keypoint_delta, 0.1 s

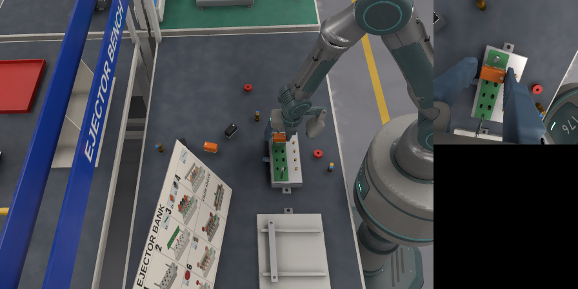R 164 1150 797, 0 98 18, 100 1 -2, 53. Base. Camera 1227, -5 83 56, 100 6 0

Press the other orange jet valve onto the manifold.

R499462500495500498505500496 B500500500
